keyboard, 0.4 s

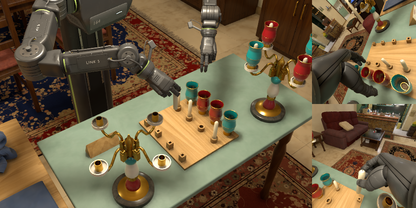R 58 734 888, 45 81 37, 63 0 -77, 9, tips 13 28 104, 20 49 106, 5 50 105, -9 36 47, -18 35 43. L 193 837 1181, 0 100 0, 9 0 100, 68, tips 13 1 105, 20 -79 106, 5 -79 105, -8 -33 56, -18 -33 50. Base. Camera 1090, 0 67 74, 100 1 0

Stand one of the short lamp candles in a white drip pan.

R> a54 r51 s59 e2 x9
